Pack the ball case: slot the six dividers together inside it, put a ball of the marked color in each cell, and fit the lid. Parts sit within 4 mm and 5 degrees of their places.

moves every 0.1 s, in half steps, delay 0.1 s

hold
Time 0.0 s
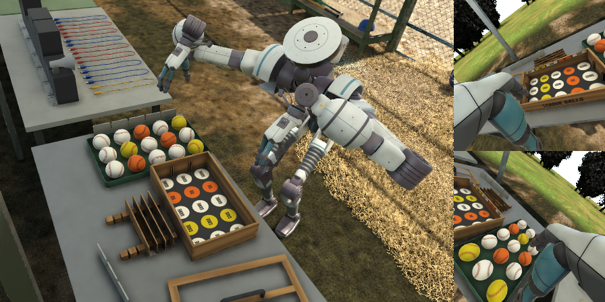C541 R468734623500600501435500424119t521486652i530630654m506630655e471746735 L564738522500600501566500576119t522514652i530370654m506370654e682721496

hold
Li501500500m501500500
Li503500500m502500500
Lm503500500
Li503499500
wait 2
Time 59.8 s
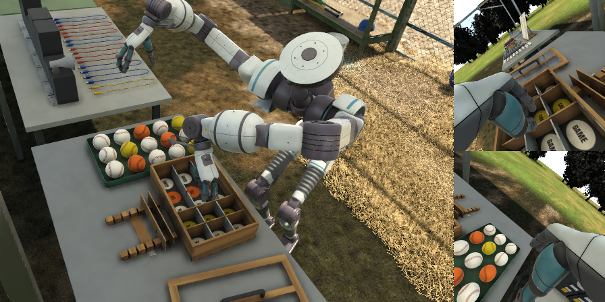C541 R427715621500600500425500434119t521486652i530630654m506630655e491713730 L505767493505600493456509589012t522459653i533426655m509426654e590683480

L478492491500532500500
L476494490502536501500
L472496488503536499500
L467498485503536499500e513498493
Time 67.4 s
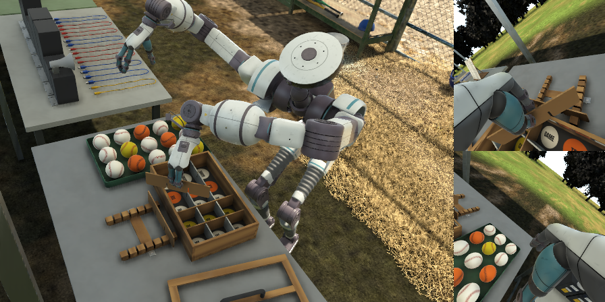C541 R427715621500600500425500434119t521486652i530630654m506630655e491713730 L483756498500600493514507599000t521453653i533434655m508433654e588682481

L531500532498462499500e473488527
L531502532498464499500e476480530
L530500533498464499500e475480532
L530500533499464497500
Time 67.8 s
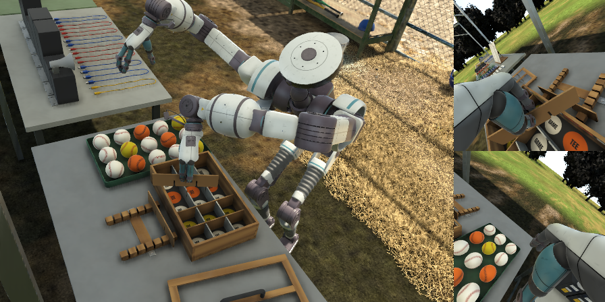C541 R427715621500600500425500434119t521486652i530630654m506630655e491713730 L490757504502600491486509599000t521453653i533434655m508433654e583679487

L528500533499464497500
L525502526496464498500
L520504522496466498500
L515516519499478497500
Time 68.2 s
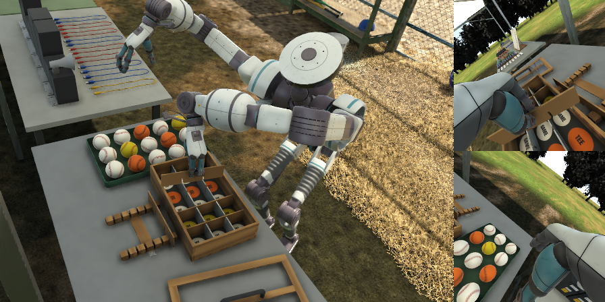C541 R427715621500600500425500434119t521486652i530630654m506630655e491714730 L496757511504599489460511591000t521453653i533434655m508433654e579679490

L512524515501490498500e490510502
L509520509e497502501
hold
hold
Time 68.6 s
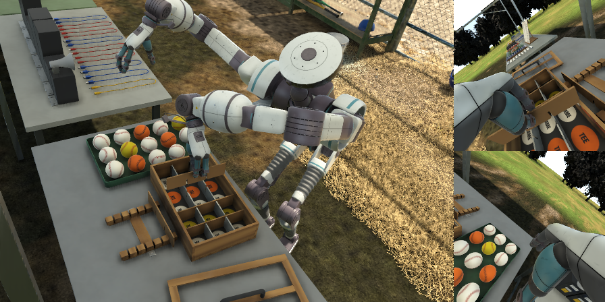C541 R427715621500600500425500434119t521486652i530630654m506630655e491713730 L498760513506599490454512588000t521453653i533434655m508433654e577680491

hold
L504512497502498501500
L506524496504498502500
L506530496
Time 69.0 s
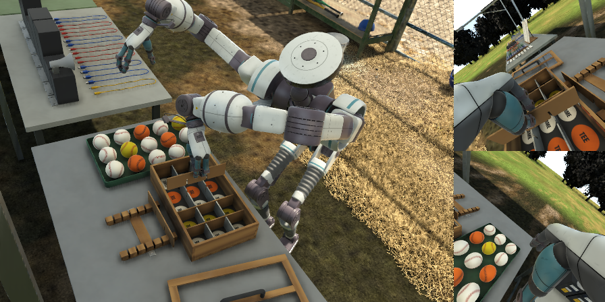C541 R427715621500600500425500434119t521486652i530630654m506630655e491713730 L499762513505599491453511588000t521453653i533434655m508433654e578682489

L503528499
L500534500
L499540502
L500542500
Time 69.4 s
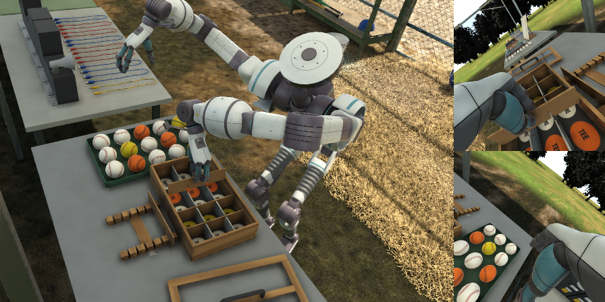C541 R427715621500600500425500434119t521486652i530630654m506630655e491713730 L499769513505600491453510588000t521453653i533434655m508433654e576686488

L500540500e492516498
L500536500e492516498
L499528502e494512499
L500530500
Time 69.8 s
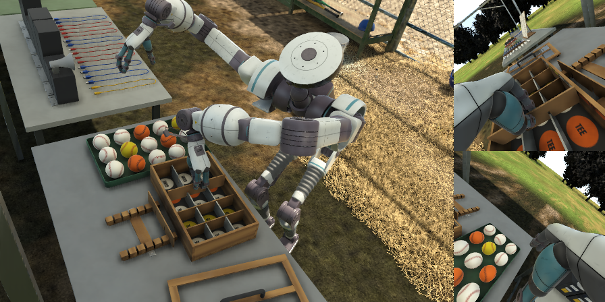C541 R427715621500600500425500434119t521486652i530630654m506630655e491713730 L499777513505600492453510588000t521453653i533434655m508433654e575690488

L500532500
L500526500
L500518500
hold
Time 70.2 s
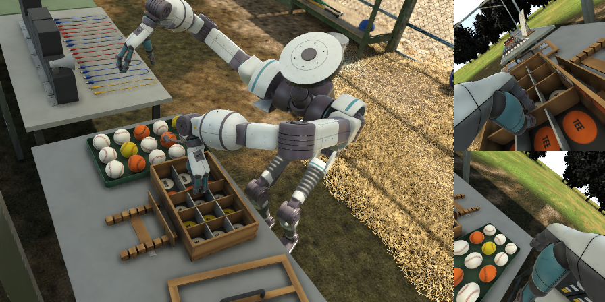C541 R427715621500600500425500434119t521486652i530630654m506630655e491713730 L499783513505599491453510588000t521453653i533434655m508433654e573693487

L502502501
hold
hold
Lt501489497i499506498m500505498
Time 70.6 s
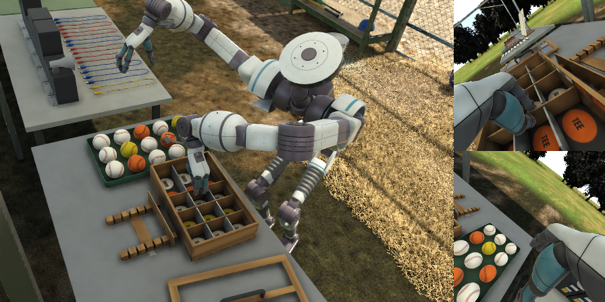C541 R427715621500600500425500434119t521486652i530630654m506630655e491713730 L500784513505600491453510588000t521453653i533434655m508433654e573693487

Lt500496499i500502499m500502499
Lt500501500i500499500m500499500
hold
Lm500499500
Lt500501500i500499500m500499500
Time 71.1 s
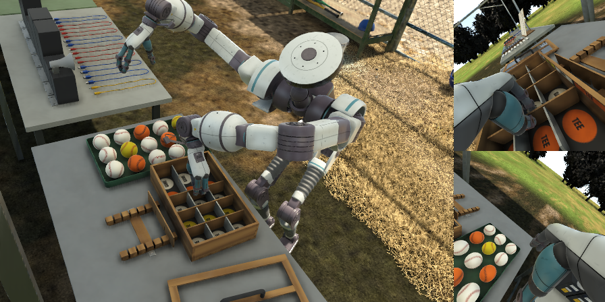C541 R427715621500600500425500434119t521486652i530630654m506630655e491713730 L500784513505600491453510588002t521455653i533432655m509432655e573693487

Lt500503500i500497500m500497500
Lt500506500i500492500m500494500
hold
Lt500502500i500495500
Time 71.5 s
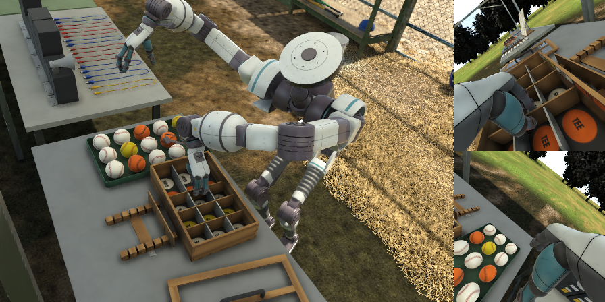C541 R427715621500600500425500434119t521486652i530630654m506630655e491713730 L500784513505600491453510588011t521459653i533427655m509427654e573693487

Li500499500
hold
L500496500
L500474500
L498446499i500501500
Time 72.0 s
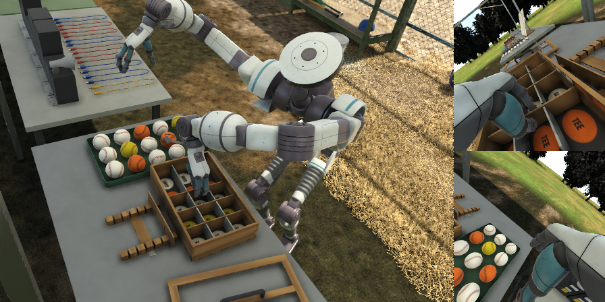C541 R427715621500600500425500434119t521486652i530630654m506630655e491713730 L500783513505600491453510588014t521459653i533425655m509425655e574692487

L493426492t500499500e516458508
L486422484e515458510
L482444482503512499500e517470502
L482472482503524499500
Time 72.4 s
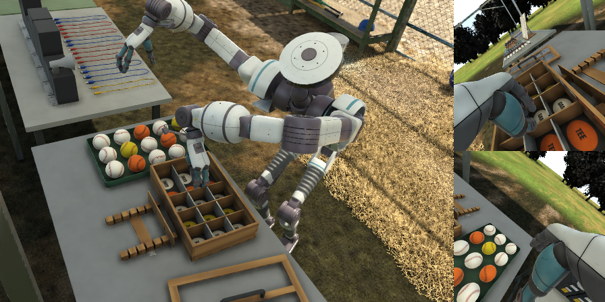C541 R427715621500600500425500434119t521486652i530630654m506630655e491713730 L497768511505600492454510588013t521459653i533426655m509425655e577684488

L485488481502532501500
L486494484502534501500
L482496482502536501500
L480498478502536501500
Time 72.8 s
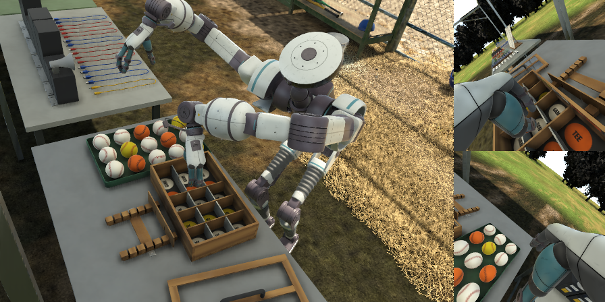C541 R427715621500600500425500434119t521486652i530630654m506630655e491713730 L494765507504600493476508597013t521459653i533426655m509425655e582683485

L477498475503534499500e523496485
L475500474503534499500
L476500472502536501500
L476502472502536501500
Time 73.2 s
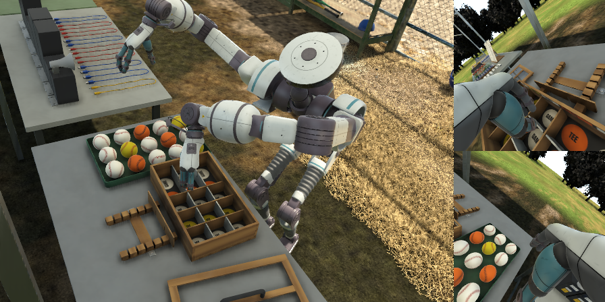C541 R427715621500600500425500434119t521486652i530630654m506630655e491713730 L488765502503600494503506600013t521459653i533426655m509425655e587683481

L476500472502536501500e528526467
L475500474504534502500e529542461
L474502471504534502500e529536465
L474504471502536501500
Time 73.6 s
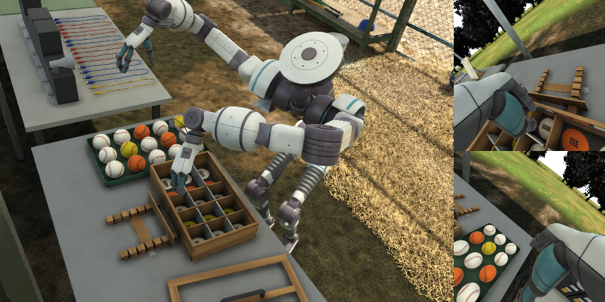C541 R427715621500600500425500434119t521486652i530630654m506630655e491714730 L483765496502600495529504596013t521459653i533426655m509425655e593690475

L474498471502536501500
L475500474504534502500
L475500474504534502500
L474502471504536502500e526518480
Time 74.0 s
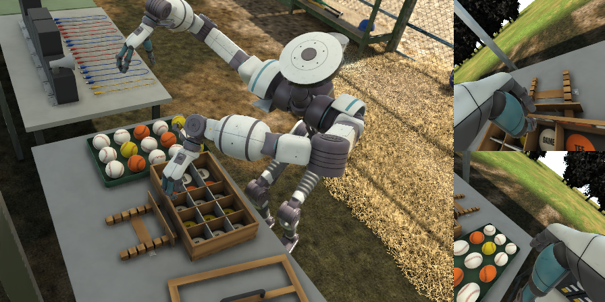C541 R427715621500600500425500434119t521486652i530630654m506630655e491713730 L477765490501600496553503585013t521459653i533426655m509425655e598694470

L474502471504536502500
L475502474504536500500
L480502478504534500500
L484502483504534502500
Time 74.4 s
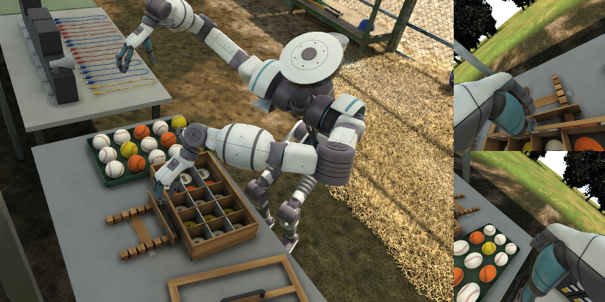C541 R427715621500600500425500434119t521486652i530630654m506630655e491713730 L472765484501600498574501567013t521459653i533426655m509425655e602698466

L488506485502530501500e515518488
L486510484502524501500e509518491
L485524486502514501500e498520495
L485538486
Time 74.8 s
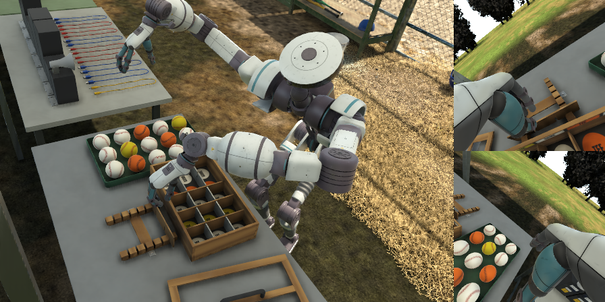C541 R427715621500600500425500434119t521486652i530630654m506630655e491713730 L469767481500600499586500551013t521459653i533426655m509425655e603703465

L489526490
hold
hold
hold
